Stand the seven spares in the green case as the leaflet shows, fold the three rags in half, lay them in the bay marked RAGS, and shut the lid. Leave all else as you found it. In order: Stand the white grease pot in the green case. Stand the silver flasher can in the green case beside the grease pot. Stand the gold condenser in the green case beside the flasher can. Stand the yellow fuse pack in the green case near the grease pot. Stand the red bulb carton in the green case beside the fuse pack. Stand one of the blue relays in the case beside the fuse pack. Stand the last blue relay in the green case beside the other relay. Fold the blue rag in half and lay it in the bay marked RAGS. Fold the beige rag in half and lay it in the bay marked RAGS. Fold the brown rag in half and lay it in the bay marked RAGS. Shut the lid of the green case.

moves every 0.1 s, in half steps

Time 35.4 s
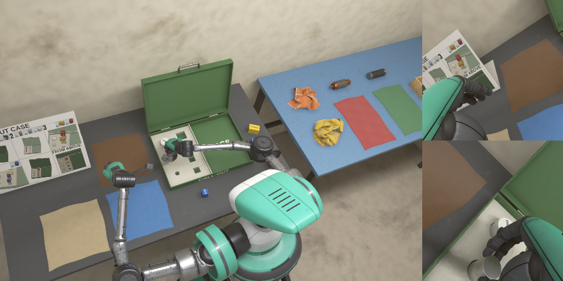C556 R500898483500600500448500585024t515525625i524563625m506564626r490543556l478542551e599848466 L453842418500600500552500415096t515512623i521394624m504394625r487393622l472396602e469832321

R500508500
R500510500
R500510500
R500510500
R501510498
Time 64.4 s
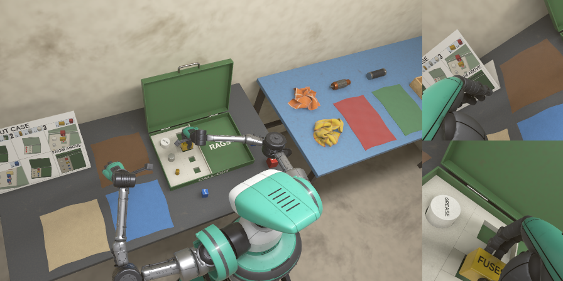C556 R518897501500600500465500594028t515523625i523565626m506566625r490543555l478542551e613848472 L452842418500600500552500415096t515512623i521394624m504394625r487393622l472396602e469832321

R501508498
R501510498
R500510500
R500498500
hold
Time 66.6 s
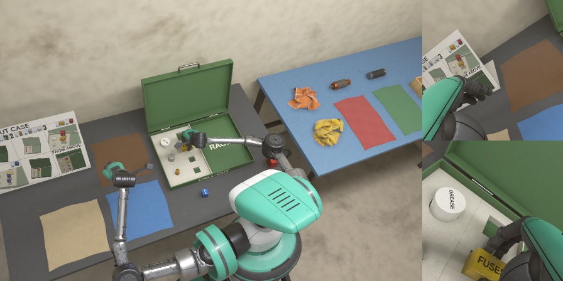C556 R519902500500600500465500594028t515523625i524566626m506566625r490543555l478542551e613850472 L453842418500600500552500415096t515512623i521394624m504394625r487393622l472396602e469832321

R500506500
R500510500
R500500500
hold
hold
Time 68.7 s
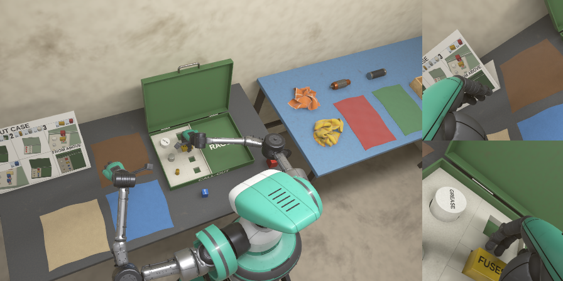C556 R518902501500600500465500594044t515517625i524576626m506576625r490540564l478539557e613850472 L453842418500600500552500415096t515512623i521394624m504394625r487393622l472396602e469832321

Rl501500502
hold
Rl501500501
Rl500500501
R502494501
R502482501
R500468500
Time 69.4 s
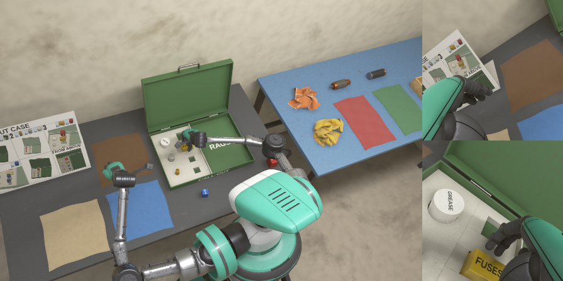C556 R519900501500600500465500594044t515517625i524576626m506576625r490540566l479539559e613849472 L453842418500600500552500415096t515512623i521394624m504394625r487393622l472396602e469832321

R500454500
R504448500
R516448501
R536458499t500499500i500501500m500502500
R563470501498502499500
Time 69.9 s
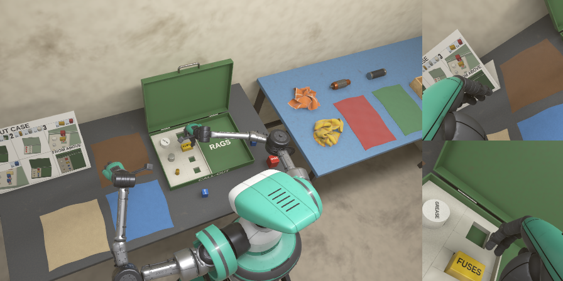C556 R523888501500600500465500594045t515517625i524577626m506577625r490540566l479539559e617844473 L452842418500600500552500415096t515512623i521394624m504394625r487393622l472396602e469832321

R583480502t500498500i500502500m500502500
R595486502t500498500
R599486503t500497500i500502500m500502500
R600488501500502500500
R600488501t500498500i500502500m500502500
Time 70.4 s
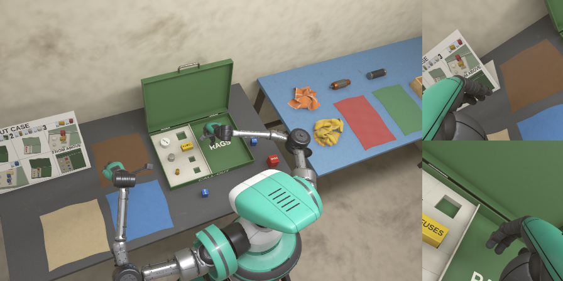C556 R547885501499600500466499594050t515514625i524579626m506580625r490540566l479539559e639843475 L453842418500600500552500415096t515512623i521394624m504394625r487393622l472396602e469832321

R600490501
R599488503t500498500i500502500m500502500
R599488503498502499500
R598488502t500497500i500502500m500502500
R598490502
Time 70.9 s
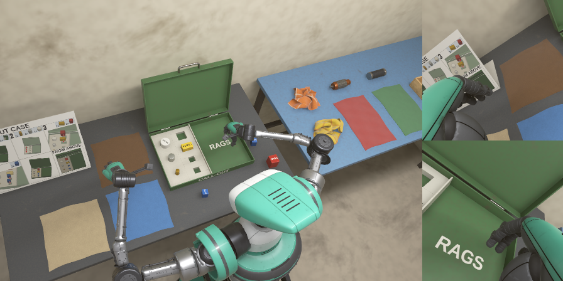C556 R573882501500600500467500595056t515511625i524582626m506582625r490540566l479539559e664841469 L453842418500600500552500415096t515512623i521394624m504394625r487393622l472396602e469832321

R599492500498502499500t500498500i500503500m500502500
R600496498
R599500496500504500500t500498500m500502500
R600502494m500502500
R596502493t500498500i500502500m500502500
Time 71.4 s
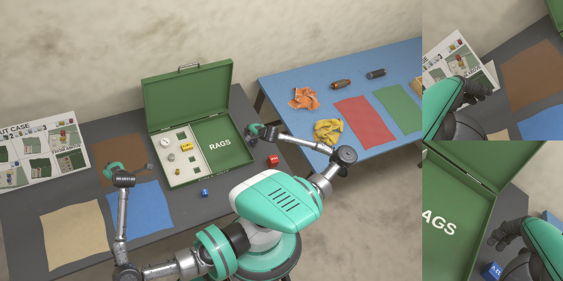C556 R598881501499600500470500595061t514509625i524584626m506585625r490540566l479539559e686837453 L453842418500600500552500415096t515512623i521394624m504394625r487393622l472396602e469832321

R586502494499502497500
R573502496498504499500t501498500m500501500
R556502497m500501500
R537502497t500499500
R517502499
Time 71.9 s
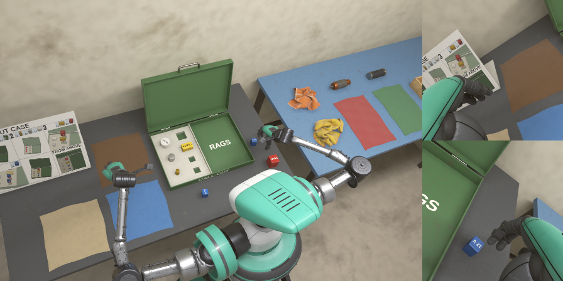C556 R613882499500600500471500596064t515507625i524586626m506586625r490540566l479539559e697834438 L453842418500600500552500415096t515512623i521394624m504394625r487393622l472396602e469832321

R507500500
hold
hold
B498500500
B489500500
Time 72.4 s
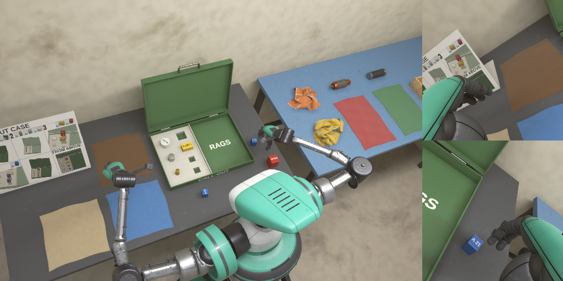C556 R613882499500600499471500596064t515507625i524586626m506586625r490540566l479539559e697834437 L453842418500600500552500415096t515512623i521394624m504394625r487393622l472396602e469832321

B477500500
B470500500
B476500500
hold
hold
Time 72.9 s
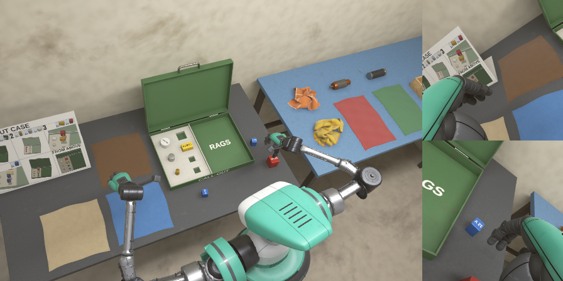C556 R620881489499600501471499596064t515507625i524586626m506586625r490540566l479539559e703834428 L459841407500600501552501415096t515512623i521394624m504394625r487393622l472396602e475832312

hold
hold
hold
R505494491
hold
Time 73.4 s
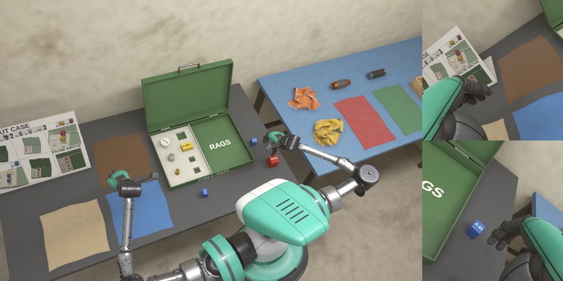C556 R619882490500600500471500596064t515507625i524586626m506586625r490540566l479539559e703834429 L458842409500600500552500415096t515512623i521394624m504394625r487393622l472396602e474832313

hold
hold
hold
R519510488
R538522477500498500500
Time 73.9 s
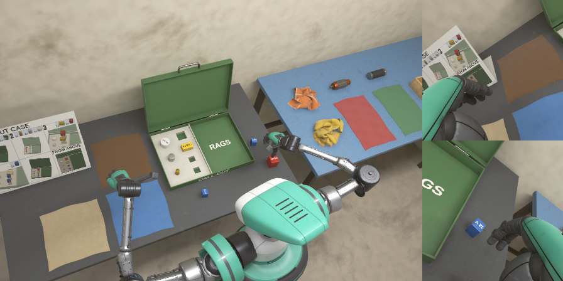C556 R621884490500600499471500596064t515507625i524586626m506586625r490540566l479539559e703833428 L458842409500600500552500415096t515512623i521394624m504394625r487393622l472396602e475832313

R548530471
R544528475502498501500
R528518485
R510506495500498500500
hold
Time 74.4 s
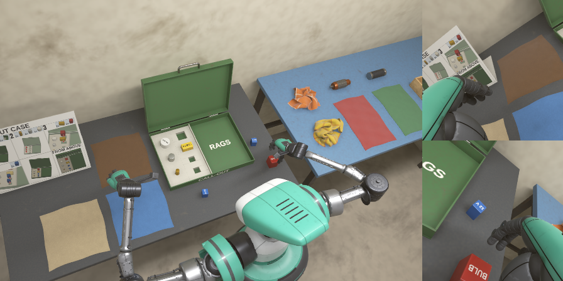C556 R628888486500600500469500595064t515507625i524586626m506586625r490540566l479539559e708830416 L458842409500600500552500415096t515512623i521394624m504394625r487393622l472396602e475832313

hold
R500506500
R501514498t500504500m500498500r500500499
R500524500t500501500m500499500r500499500
R500528500t500502500m500498500r499500500
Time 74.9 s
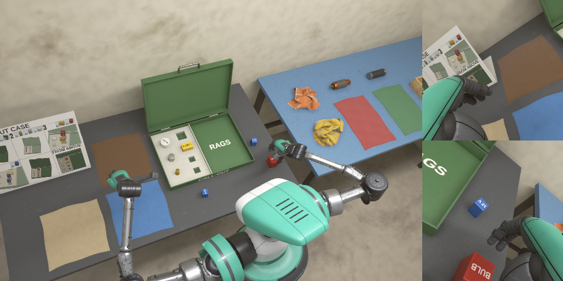C556 R628892486500600500469500595062t515509625i524586626m506585625r490540566l479539559e708830417 L458842409500600500552500415096t515512623i521394624m504394625r487393622l472396602e475832313

R500530500t500507500i499497500m500496500r500500498l500500498
R500528500500502500500t500499500i500502500m500499500r500500501l500499500
R502526501t500503500i500499500m500498500r501500500
R500522500t500497500m500502500r500500501
R500516500
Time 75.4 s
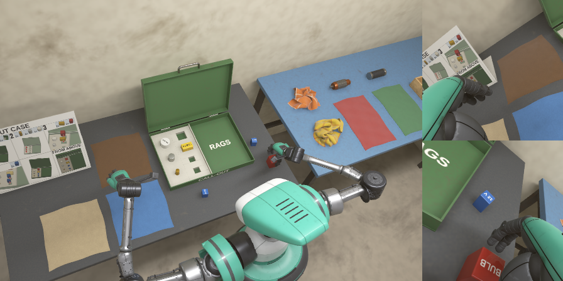C556 R628898486500600500470500595059t515511625i524585626m506584625r490540566l478538559e707830419 L458842409500600500552500415096t515512623i521394624m504394625r487393622l472396602e475832313

R500512500
hold
hold
hold
Rt500504500i500497500m500495500
hold
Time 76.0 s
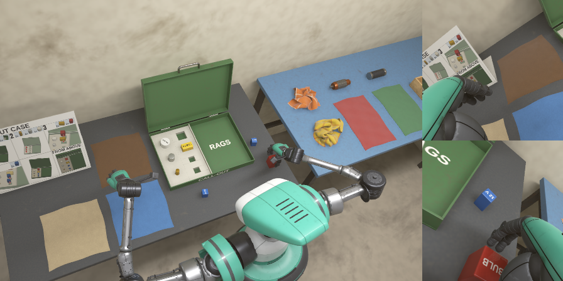C556 R628900486500600500470500595056t515511625i524583626m506582625r490540566l478538559e707830419 L458842409500600500552500415096t515512623i521394624m504394625r487393622l472396602e475832313

Ri500496500m500495500
Rt500504500i500496500m500495500
Rt500504500i500495500m500495500
Rt500504500i500494500m500495500
Rt500504500i500494500m500495500
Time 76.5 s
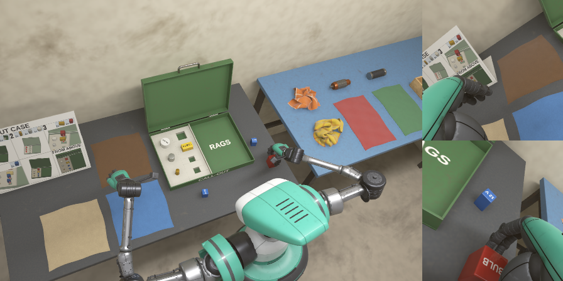C556 R628900486500600500470500595044t515517625i524576626m506574626r490540566l478538559e707830419 L458842409500600500552500415096t515512623i521394624m504394625r487393622l472396602e475832313

Rt500505500i500493500m500495500
Rt500500499i500493500m500499500
Rt500503499i500497499m500498499
Rt501509499i499497499m500497499r500500499l501501499
Rt501513498i499496498m500495498r500500497l501501497
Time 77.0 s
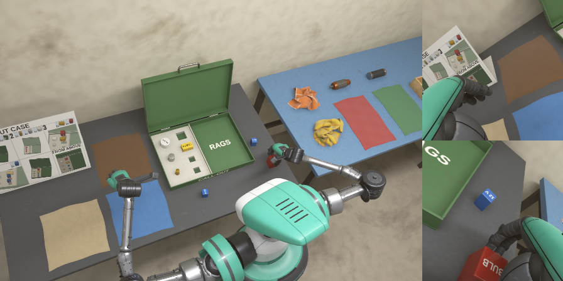C556 R628900486500600500470500595040t515517624i524572626m506572625r490540565l479539559e707830419 L458842409500600500552500415096t515512623i521394624m504394625r487393622l472396602e475832313

hold
Ri500494499m500495499r500500497l501500497
Rr500500497
Rr500500497l500500498
hold
Ri499494499r500500497l500500498
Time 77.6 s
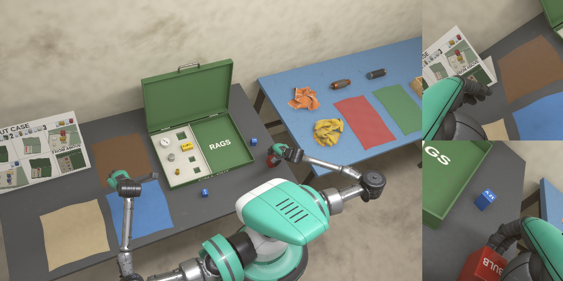C556 R628900486500600500470500595039t515518624i524572626m506572625r490540560l479539554e707830419 L458842409500600500552500415096t515512623i521394624m504394625r487393622l472396602e475832313

hold
R499492502r500501498l500501498
R499480502
R498464503
R497450505r499501499l500501499e499506497
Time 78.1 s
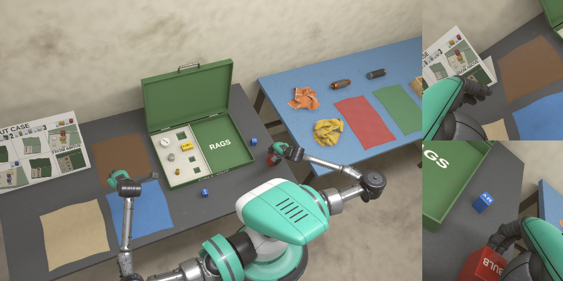C556 R628896486500600500470500595039t515518624i524572626m506572625r491541558l479540552e707830419 L458842409500600500552500415096t515512623i521394624m504394625r487393622l472396602e475832313

R494444506499500497500
R490444508
R477454511m500494498r500501499l500501499
R454468517
R434480520500498500500
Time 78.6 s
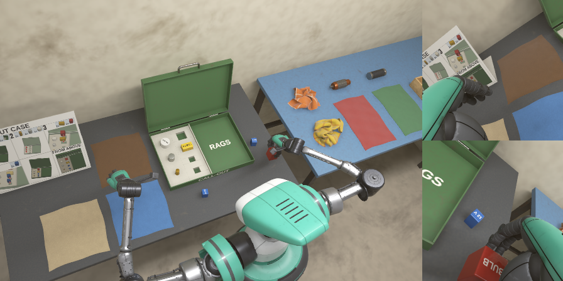C556 R623884489501600500470501595039t515518624i524572626m507572625r490542556l478542551e705832424 L458842409500600500552500415096t515512623i521394624m504394625r487393622l472396602e475832313

R418488522
R413494523
R410496524502498501500
R408494523
R408494523
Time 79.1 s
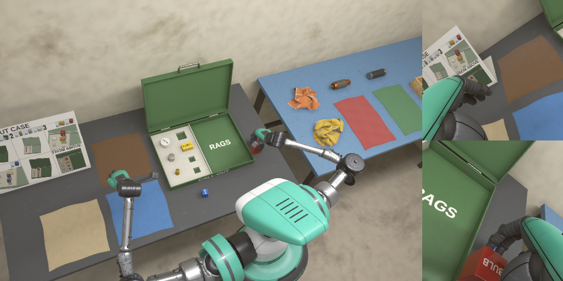C556 R603882494501600500468500595039t515518624i524572625m507572625r490542556l478542551e690838445 L458842409500600500552500415096t515512623i521394624m504394625r487393622l472396602e475832313

R410494524500498500500e418514567
R410494524
R410492524
R411494522502498501500
R410494524
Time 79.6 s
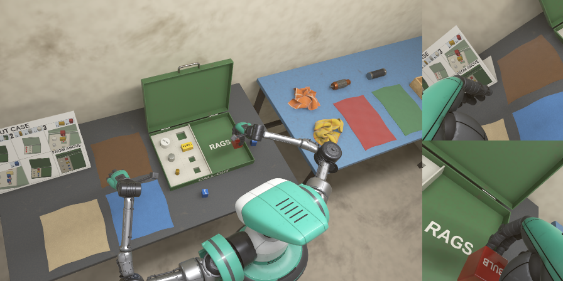C556 R578880501501600499467501594039t515518624i524572625m507572625r490542556l478542551e669842460 L458842409500600500552500415096t515512623i521394624m504394625r487393622l472396602e475833313

R410496524502498501500
R410498524
R411500522500498500500
R409502521
R410502524502498501500
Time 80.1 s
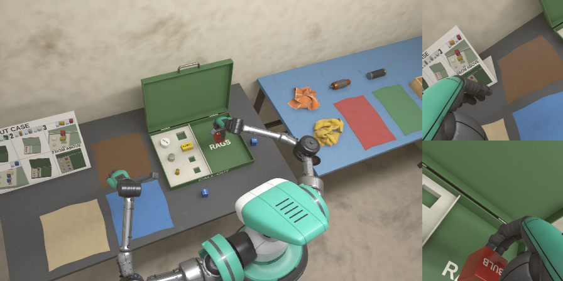C556 R555880507501600499466501594039t515518624i524572625m507572625r490542556l478542551e646843467 L458842409500600500552500415096t515512623i521394624m504394625r487393622l472396602e474833313

R410504524
R410504524502498501500
R410504524
R410504524502498501500
R410504524502498501500
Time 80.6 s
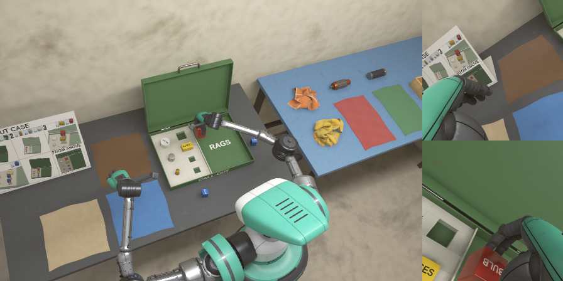C556 R531881513502600499464501593039t515518624i524572625m507572625r490542556l478542551e621842465 L458842409500600500552500415096t515512623i521394624m504394625r487393622l472396602e475833313

R410504524
R418506522501498503500
R435514518
R457524513
R476532509
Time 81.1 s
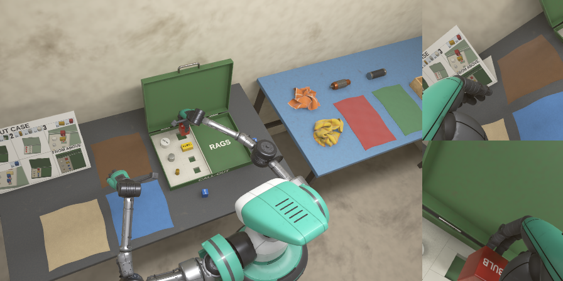C556 R513884518501600499463502593039t515518624i524572625m507572625r490542556l478542551e597840454 L458842409500600500552500415096t515512623i521394624m504394625r487393622l472396602e474833313

R490536505
R495536504
R498528503
R497520501
R498512499
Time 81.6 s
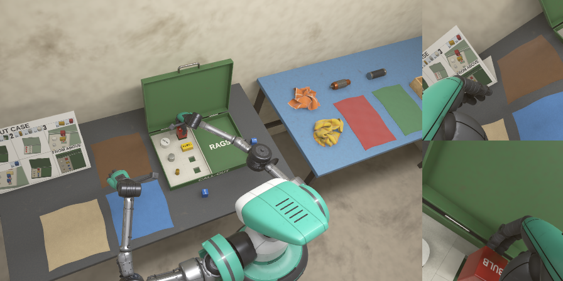C556 R511892519501600499463501593039t515518624i524572625m507572625r490542556l478542551e593843452 L458842409500600500552500415096t515512623i521394624m504394625r487393622l472396602e475833313

R500506500
hold
hold
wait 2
R501502498
R501506498t502511499r500501500
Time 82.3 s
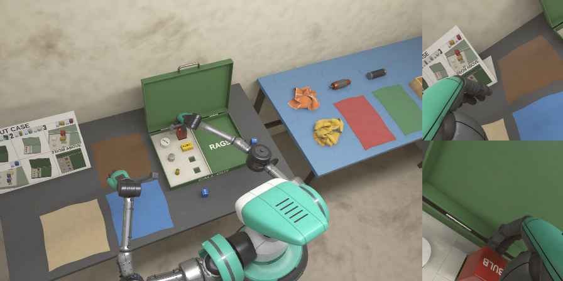C556 R511893519501600499463501593039t515518624i524572625m507572625r490542556l478542551e593843452 L458842409500600500552500415096t515512623i521394624m504394625r487393622l472396602e475833313

R501508498
R500508500
R500510500
R500510500
R500508500
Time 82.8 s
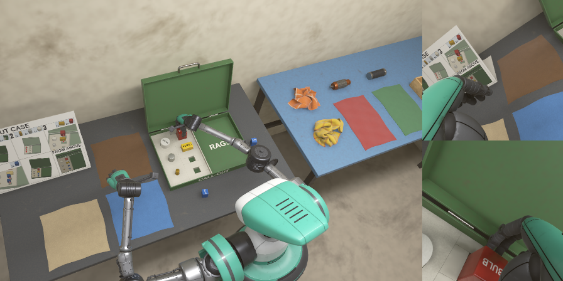C556 R511896519501600499463501593039t516517625i524572626m507572625r490543556l478542551e593844451 L458842409500600500552500415096t515512623i521394624m504394625r487393622l472396602e475833313

R500508500
R501510498
R501510498
R500508500
R500508500t500511498m499495499
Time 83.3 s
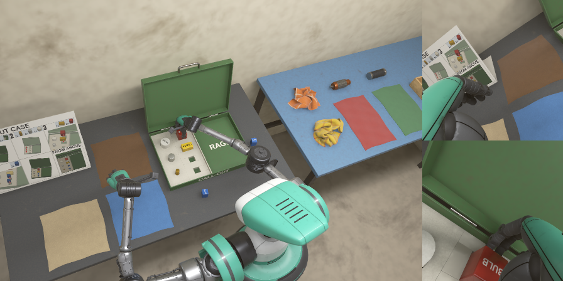C556 R511898518501600499463501593039t516517625i524572625m507571625r490543556l478542551e593845451 L458842409500600500552500415096t515512623i521394624m504394625r487393622l472396602e475833313

R500500500
hold
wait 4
Rt500511499m500496499
Rt500505500i500498500m500498500
Rt500499500i500501500m500501500
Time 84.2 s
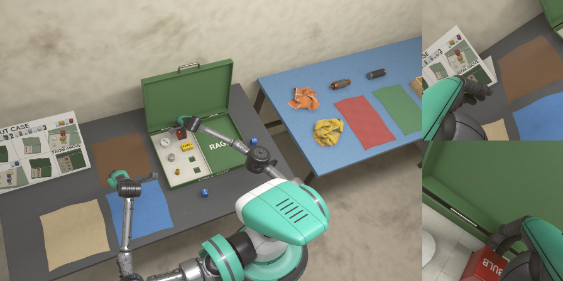C556 R511898518501600500463501593042t516516625i524573626m506572625r490543556l478542551e593845451 L458842409500600500552500415096t515512623i521394624m504394625r487393622l472396602e475833313

hold
Rt500499500i500502500m500502500
Rt500498500i500502500m500502500
Rt500497500i500503500m500503500
Rt500495500i500507500m500507500r500499504l500499501
Rt500498500l501498505
Rt499500500r500497504l500498504
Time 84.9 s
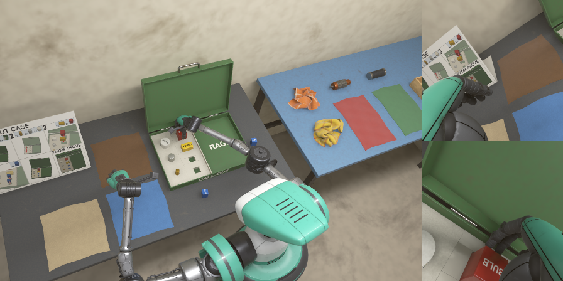C556 R511898518501600499463501593054t516511625i524580626m506580625r490542560l478540554e593845451 L458842409500600500552500415096t515512623i521394624m504394625r487393622l472396602e475833313

Rr500499505l501498505
Rr500499505l501499504
Rt500501500r500501503l501500504
Rr500500502l500500502
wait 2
R501490498
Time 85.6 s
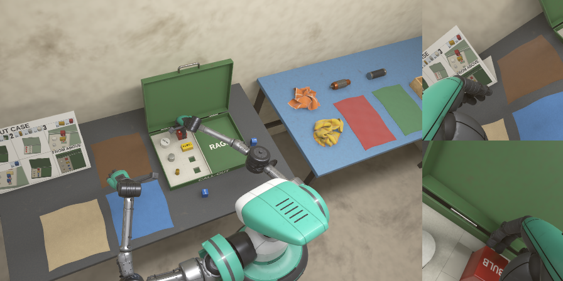C556 R511898518501600499463501593053t515513625i524581626m506581625r490540565l478539559e592845451 L458842409500600500552500415096t515512623i521394624m504394625r487393622l472396602e475833313

R501476498
R503460499
R504448498
R517448499
R537456497500502500500i500499500
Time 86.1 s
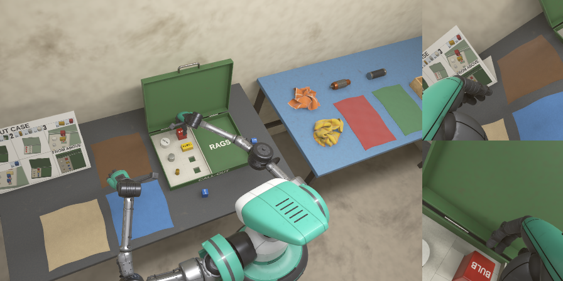C556 R512889518500600500463501593053t515513625i524581626m506581625r490540566l478539559e596842454 L458842409500600500552500415096t515512623i521394624m504394625r487393622l472396602e475833313

R563472497500504500500
R585482496500508500500m500499500
R601490497500508500500t500501500
R605492494500508500500
R605494494498508499500t500501500
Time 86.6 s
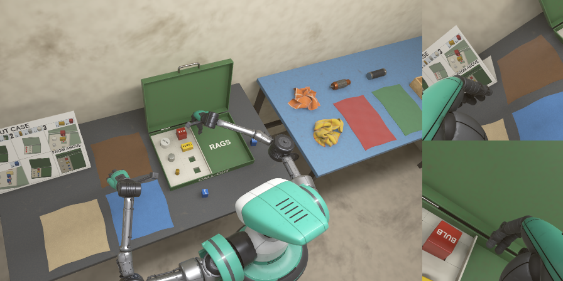C556 R530884517500600501468499595052t515513625i524580626m506580625r490540566l478539559e622842465 L458842409500600500552500415096t515512623i521394624m504394625r487393622l472396602e475833313

R605494494498508499500i500499500
R604494496498508499500t500503500i500498500m500498500
R604494496498508499500t500501500i500499500m500499500
R604496496498508499500t500501500
R604498496498510499500
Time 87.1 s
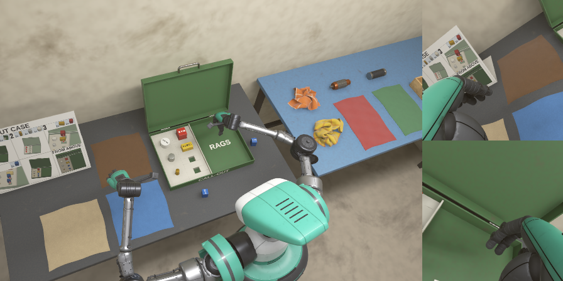C556 R559882516500600501476499597049t515515625i524579626m506579625r490540566l478539559e647842466 L458842409500600500552500415096t515512623i521394624m504394625r487393622l472396602e475833313

R604500496498510499500
R603502498500508500500
R603506498500508500500m500499500
R603506498498508499500i500499500
R603506498498508499500t500501500
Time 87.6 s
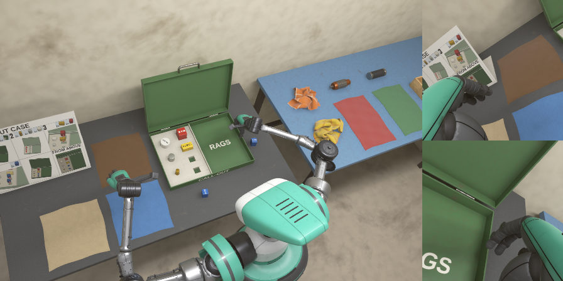C556 R585883515500600501483499599048t515515625i524578626m506578625r490540566l478539559e670841460 L458842409500600500552500415096t515512623i521394624m504394625r487393622l472396602e475833313

R602506499498508499500
R590510499498506499500
R572516498500506500500
R546526498
R522532499
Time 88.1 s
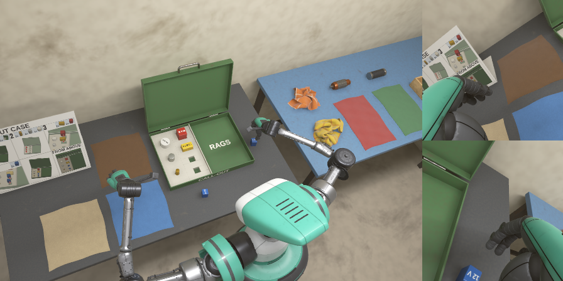C556 R605887514500600501489499599047t515516625i524578626m506578625r490540566l478539559e685840450 L458842409500600500552500415096t515512623i521394624m504394625r487393622l472396602e475833313

R506530501
R500524500
R500512500
hold
R500500500
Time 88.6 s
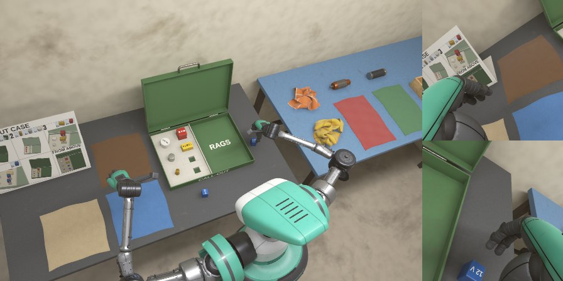C556 R606892515500600501489499599047t515516625i524578626m506578625r490540566l478539559e685841450 L458842409500600500552500415096t515512623i521394624m504394625r487393622l472396602e475833313

hold
hold
R500504500
R500510500i500499500
R500520500498500499500t500501500m500499500
R500526500i500499500
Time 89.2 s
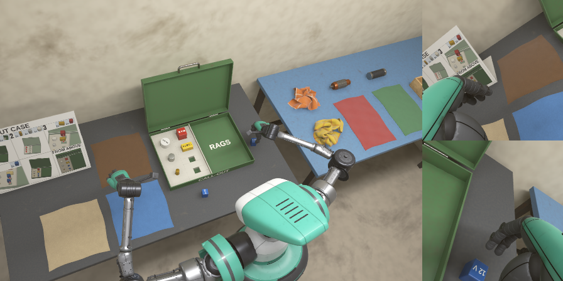C556 R606895515500600500489500599046t515516625i524577626m506577625r490540566l478539559e685841450 L458842409500600500552500415096t515512623i521394624m504394625r487393622l472396602e475833313

R499528502t500503500i500498500m500498500
R499528502t500501500i500499500m500499500
R500526500t500501500
R500524500
R500518500
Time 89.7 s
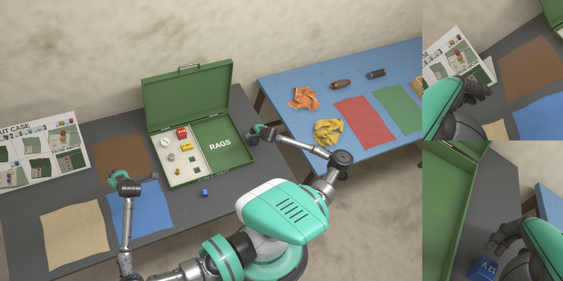C556 R606902515500600500489500599043t515518625i524576626m506576625r490540566l478539559e684843450 L458842409500600500552500415096t515512623i521394624m504394625r487393622l472396602e475833313

R500514500
R500508500
hold
hold
Rt500503500i500496500m500497500
Rt500505500i500494500m500495500
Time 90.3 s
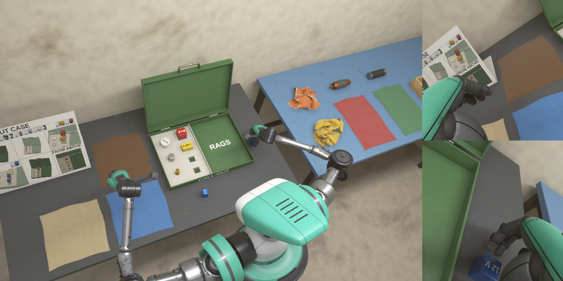C556 R606903515500600500489500599042t515518625i524575626m506575625r490540566l478539559e684844451 L458842409500600500552500415096t515512623i521394624m504394625r487393622l472396602e475833313

Rt500505500i500494500m500495500
Rt500505500i500494500m501495500
Rt500505500i500494500m501495500
Rt500505500i500494500m500495500
Rt500505500i500494500m500495500
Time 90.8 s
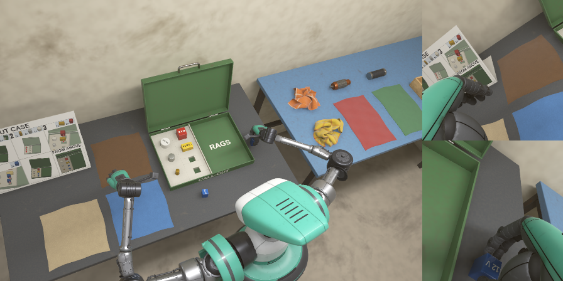C556 R606903515500600500489500599026t515525625i524566626m507567625r490540566l478539559e684844451 L458842409500600500552500415096t515512623i521394624m504394625r487393622l472396602e475833313

Rt500500499i500499500m500495500
Rt500504499i499496499m500499499
Rt500510498i499495498m500498499r500500499l501500499
Rt501514497i499494498m500497498r500500497l501500497
Ri499494498
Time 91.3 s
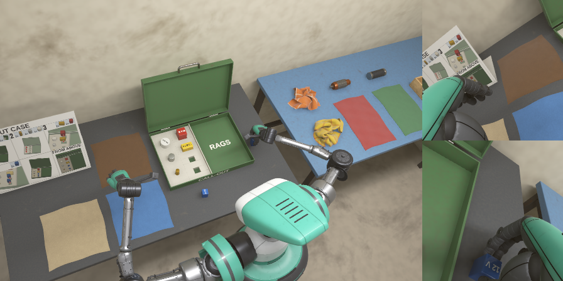C556 R606903515500600500489500599024t515526625i524564626m507566625r490540564l479539558e684844451 L458842409500600500552500415096t515512623i521394624m504394625r487393622l472396602e475833313

Rt502512497m499496498r500500497l501500497
Ri499493498r500500497
Rl500500498
Rr500500497l500500498
hold
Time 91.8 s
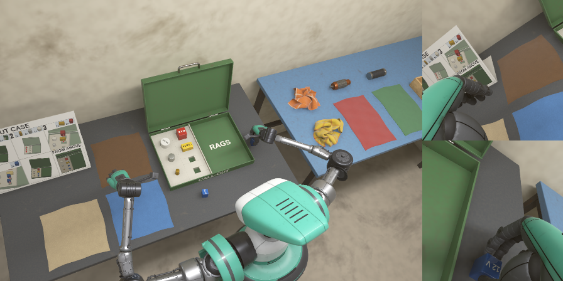C556 R606903515500600500489500599024t515527624i524565626m506566625r491540559l479539554e684844451 L458842409500600500552500415096t515512623i521394624m504394625r487393622l472396602e475833313

Rt501511498r500501497l500501498
hold
R500496500
R500484500r499501499l500501499
R500470500
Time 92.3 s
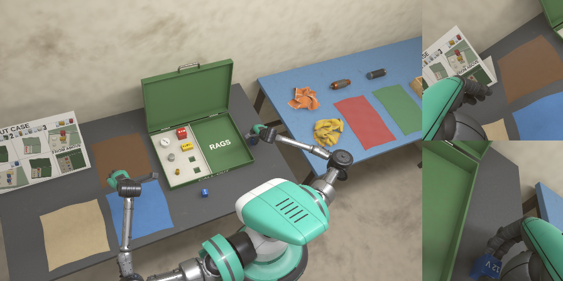C556 R606901515500600500489500599024t515526625i524565626m506565625r490541557l478541552e684843451 L458842409500600500552500415096t515512623i521394624m504394625r487393622l472396602e475833313

R500454500
R498444499t502511497r500501499l500501499
R495442497
R485450493
R465462485498498499500
